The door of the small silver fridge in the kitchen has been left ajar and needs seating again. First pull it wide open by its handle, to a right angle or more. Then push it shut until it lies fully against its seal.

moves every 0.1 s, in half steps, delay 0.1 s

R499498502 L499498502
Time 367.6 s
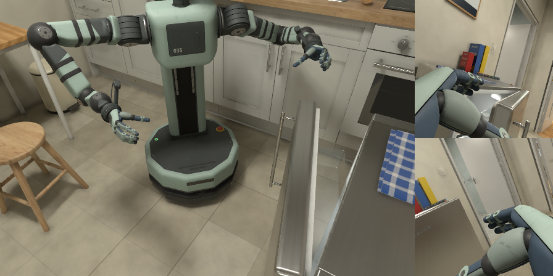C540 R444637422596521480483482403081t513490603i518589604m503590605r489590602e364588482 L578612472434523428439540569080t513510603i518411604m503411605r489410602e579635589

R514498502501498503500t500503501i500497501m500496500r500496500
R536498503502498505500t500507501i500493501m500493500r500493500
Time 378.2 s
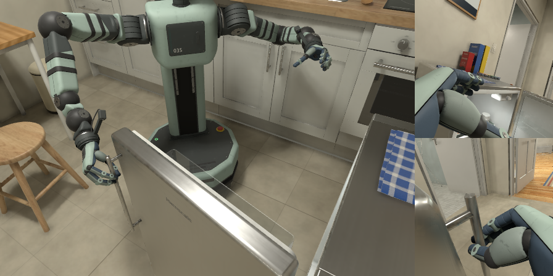C540 R433647386579556475470500405003t513531604i518545605m503549607r490547602e383576470 L578612472434523428439540569080t513510603i518411604m503411605r489410602e579635589

R574500580500492500500i500497499
R579500578503492499500
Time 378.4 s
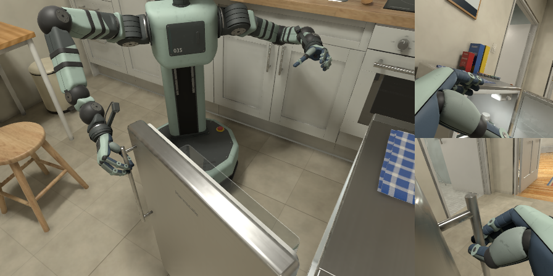C540 R441647394579556476472499404003t513531604i518545605m503549607r490547602e383573471 L578612472434523428439540569080t513510603i518411604m503411605r489410602e579635589

R583498573503492499500
R585498569500492500500t498505498m500495498
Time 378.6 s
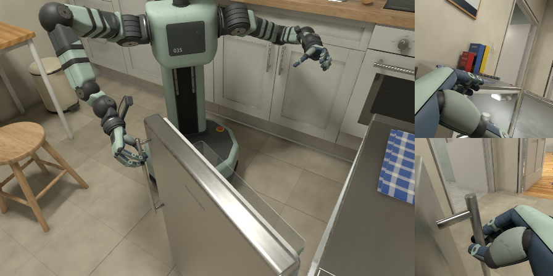C540 R449647402580556479474500403003t513532604i518545605m503549607r490547602e385570471 L578612472434523428439540569080t513510603i518411604m503411605r489410602e579635589

R588500567500492500500
R593500562500492500500
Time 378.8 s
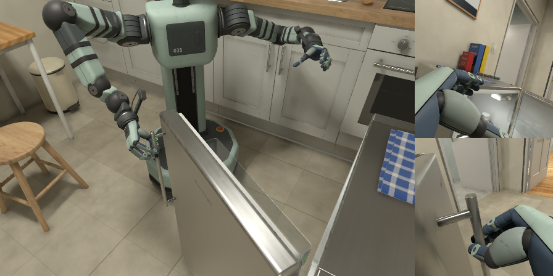C540 R456647407580556480476500403003t513532603i518545605m503549607r490547602e389569470 L578612472434523428439540569080t513510603i518411604m503411605r489410602e579635589

R595500557501492498500
R597500553501492498500t498506498
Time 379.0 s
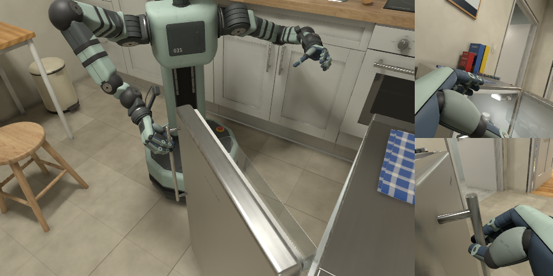C540 R466647414580557482479499402003t513532603i518545605m503549607r490547602e395567468 L578612472434523428439540569080t513510603i518411604m503411605r489410602e579635589

R599500547501490498500
R603500545503490499500
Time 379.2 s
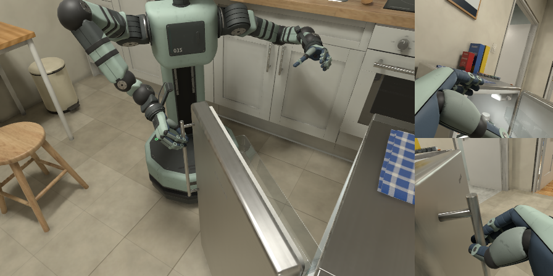C540 R479647420581556485482499402002t513532603i518545605m503549607r490547602e402566466 L578612472434523428439540569080t513510603i518411604m503411605r489410602e579635589

R603500538503492499500
R608500534501490498500
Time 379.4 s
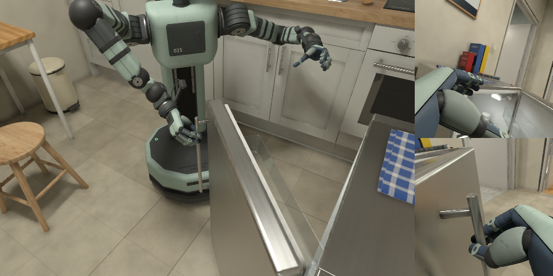C540 R490647424582556488485500401002t513533603i518545605m503549607r490547602e411566464 L578612472434523428439540569080t513510603i518411604m503411605r489410602e579635589

R608500529501490498500t498504499
R610500524501490498500
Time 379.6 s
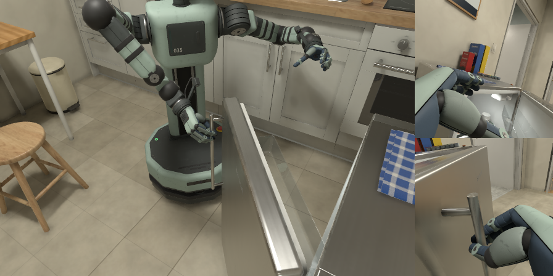C540 R501647427582556490489499401001t513533603i518544605m503549607r490547602e420566464 L578612472434523428439539569080t513510603i518411604m503411605r489410602e579635589

R613500518501492498500
R612500514501492498500t498503499i500499500r500501500
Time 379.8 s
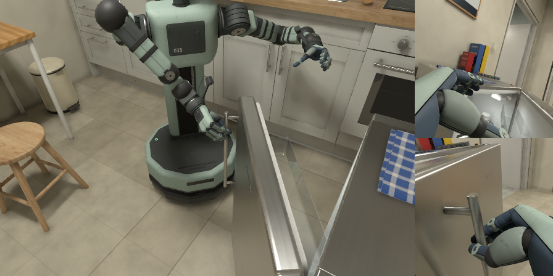C540 R513647429582556493492499400001t513532604i518544605m503549607r490547602e429567464 L578612472434523428439540569080t513510603i518411604m503411605r489410602e579635589

R613500508502492496500
R608500503502492496500t499501499m500497499
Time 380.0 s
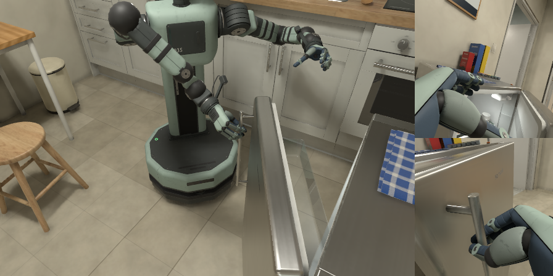C540 R525647430583556495495499400000t513533604i518544605m503548606r489549602e437569464 L578612472434523428439539569080t513510603i518411604m503411605r489410602e579635589

R602498498501492498500t500501500i500498500
R592496496501492498500t501498501i500503500m500501500r500498500
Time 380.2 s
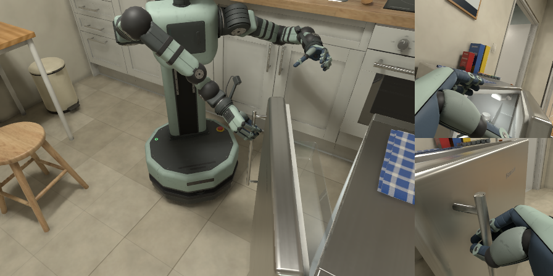C540 R536648430583556498498499400000t512534603i518543605m503545605r489549602e445573465 L578613472434523428439539569080t513510603i518411604m503411605r489410602e579635589

R580496493501494498500
R570498490501496498500t501499501i500505500
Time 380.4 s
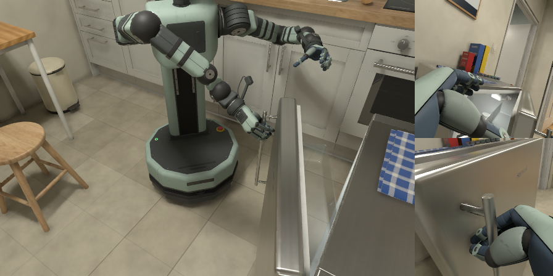C540 R546648429583555501501500400000t512532604i518544605m503545605r490548602e451577466 L578612472434523428439540569080t513510603i518411604m503411605r489410602e579635589

R557498491501496498500m500501500e531544503
R548496491i500504501e519548498
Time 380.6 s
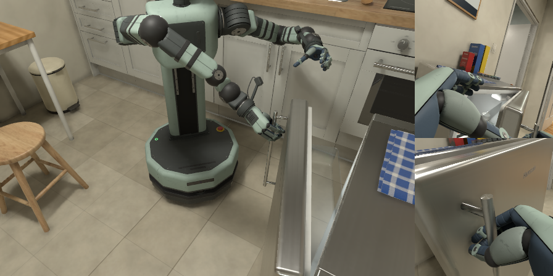C540 R553647428583555502502500400002t513532604i518546605m503546605r489548602e456580467 L578612472434523428439540569080t513510603i518411604m503411605r489410602e579635589

R535498490i500501500e516542499
R527498493e516532503
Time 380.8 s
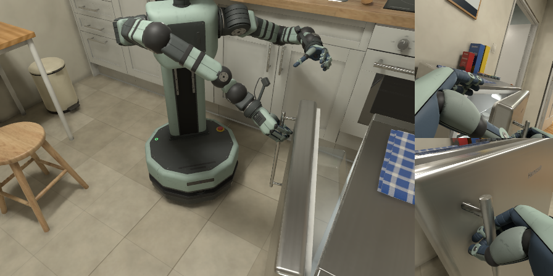C540 R558647426583555503503500400003t513532604i518547605m503547605r489547602e458585467 L578612472434523428439540569080t513510603i518411604m503411605r489410602e579635589

R514498498i500499500e512518503
Re505506502
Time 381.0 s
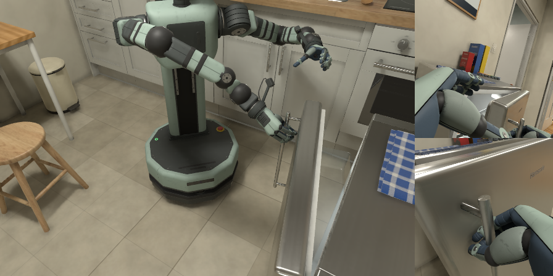C540 R561648426583555503503500400003t513532605i518547605m503547605r489547602e460589467 L578612472434523428439540569080t513510603i518411604m503411605r489410602e579635589

hold
hold
R495496502t500498500i500502500m500502500r500502500 L508500493502494501500t500499501i500502501m500502500r500502500
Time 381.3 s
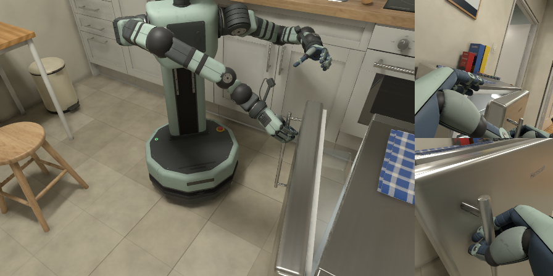C540 R561647426584555503503500400003t513532605i518547605m503547605r489547602e460589467 L578612472434523428439540569080t513510603i518411604m503411605r489410602e579635589

R495492502t500495500i500505500m500506500r500505500 L519500482505488502500t500495501i500505501m500505500r500505500
R495494502t500492500i500509500m500509500r500508500 L526498472506484505500t500492501i500508501m500508500r500508500
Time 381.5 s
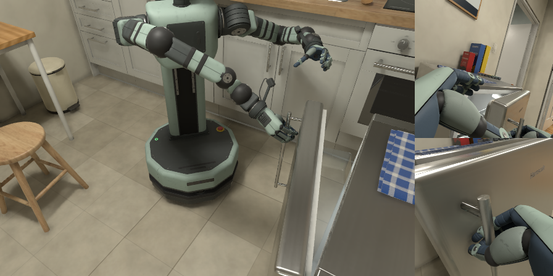C540 R561648426584555503503500400003t513532605i518547605m503547605r489548602e460589467 L578613472434523428439539569080t513510603i518411604m503411605r489410602e580634588

R496496505t500490500i500510500m500510500r500510500 L528498462508478506500t500490501i500509500m500510500r500510500
R498498505t500489500i500511500m500511500r500511500 L531496452512474508500t500490500i500510500m500511500r500511500
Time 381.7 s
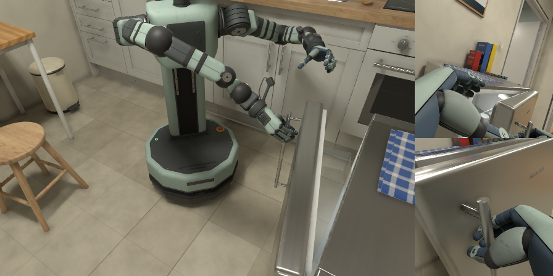C540 R560647426584555503503500400009t513529605i518550605m503550605r489551602e460588467 L581613469438524425435537566079t513507604i518415605m503414605r489414602e582633586

R498498505 L528492444515472507500t500489500i500510500m500511500r500511500
R498498505t500495500i500506500 L519486434515470507500t500489500i500510500m500511500r500510500
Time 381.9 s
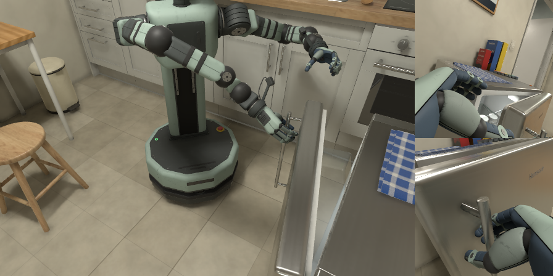C540 R560647426584555503503500400025t513521605i518558605m503559605r489559602e460588467 L585613463445525420426531560063t513499605i518423605m503422605r490422602e585630583

R494496504 L508482429514468508500t500489500i500510500m500511500r500510500
R479488502i500503501 L495480429514468508500t500496500i500501500m500501500r500505500
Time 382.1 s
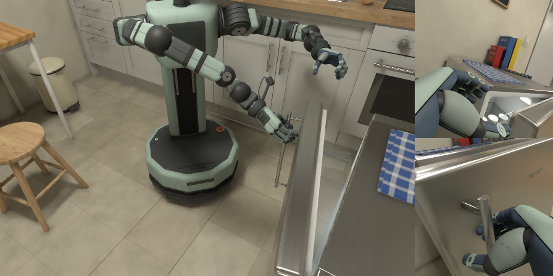C540 R560647427584555503503500400031t513518605i518561605m503562605r489562602e460588467 L588612457452528417421527555053t513494605i518428605m503428605r490428602e590624577

R461480500 L481478432514468508500t501487498i500507499m500503499r500505500
R441476499i500499500 L466476434514468508500t499500500i500503500m500503500r500502500
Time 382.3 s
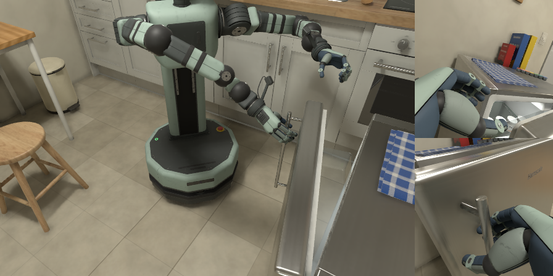C540 R559646427584555503503500400035t512516605i518564605m503563605r489563602e458586466 L588610447463532413413521545040t513487605i518434606m503434605r490434602e595614569

R425474496 L457476436514468508500t500499500i500503500r500502500
R413478493 L449482444514468508500t500493499i500505500m500503500
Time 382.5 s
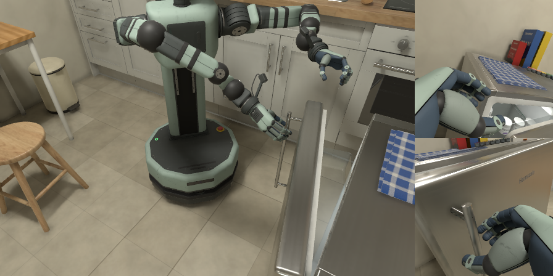C540 R555644427584555502503500400035t512516605i518564606m503563605r489563602e453582465 L587609442470535411409517537034t513482604i518436605m503434605r490436602e598599558

R406482490500502500500 L446484449514470508500t500500501i500501500m500501500e436356347
R398488487500508500500 L442488449514470508500t500502500i500499500e410386347
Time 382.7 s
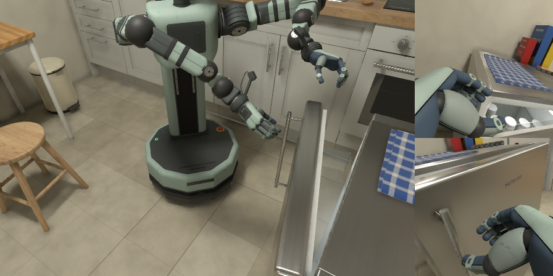C540 R546642426584555502503500400034t512516605i518563605m503563605r489563602e445578463 L582607435479538410405512528034t513484604i518437605m503437605r490436602e595581543

R395490485500516500500 L437494451514468508500e386406351
R394494482500518500500 L433500454516466509500t500502500e366422369
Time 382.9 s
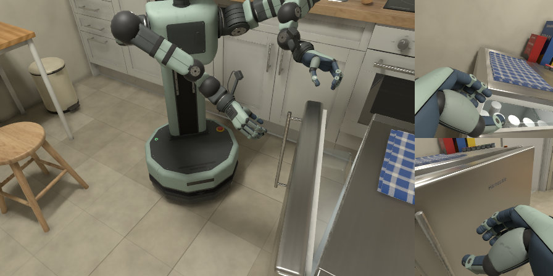C540 R535640425584555501501500400034t512516605i518563605m503563605r489563602e436574462 L577606429488542410402509518030t513481605i518439605m503438605r490437602e586568527

R392498481500520500500 L430506457516466509500e354440387
R392500481500520500500 L427516458514470508500e357464408
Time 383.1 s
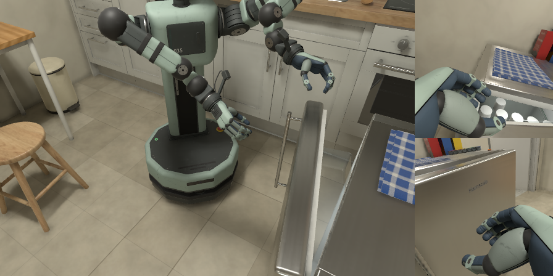C540 R521639422583555494493500400034t512516605i518563605m503563605r489563602e428571461 L569606423499548412400505504033t513484604i518437605m503437605r490437602e572559514

R394500482499520502500 L426524460510476507500e366486423
R398498482499520502500 L426540460506484505500e376504435
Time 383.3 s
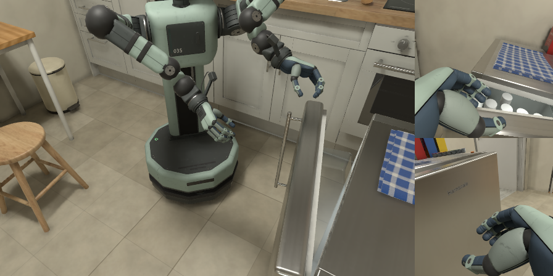C540 R509640420583555488485500401034t512516605i518563605m503563605r489563602e420570462 L561608418507553415400502492034t513484605i518437605m503437605r490437602e556555504

R406498484501518503500 L428554460e386518446
R420498488502514501500 L437566465e397528455
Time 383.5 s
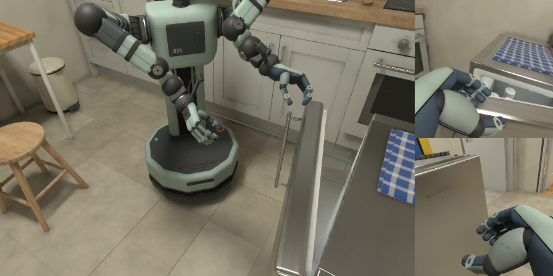C540 R498640418581555481478500402034t512516605i518563605m503563605r489563602e413569463 L554612414512555417401500485034t513484605i518437605m503437605r490437602e543555497

R436496491500512500500 L452570469e417538460
R460496495499508502500 L470572473e445550462
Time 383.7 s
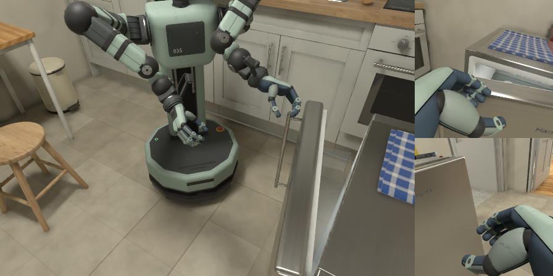C540 R489640416580556477472500404034t512516605i518563605m503563605r489563602e406568464 L546619410513555418401500485034t513484605i518437605m503437605r490437602e532557492

L487570476
L504562477
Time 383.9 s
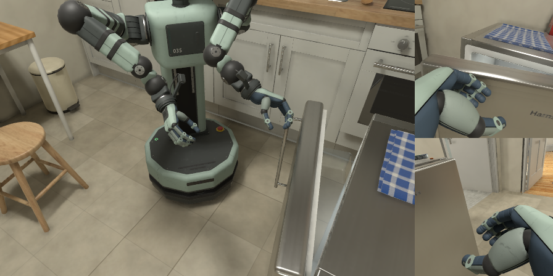C540 R483639415579556475469500405034t512516605i518563605m503563605r489563602e403567465 L543627406513555418401500485034t513484605i518437605m503437605r490437602e525562489

L518546475
L533526480498500499500
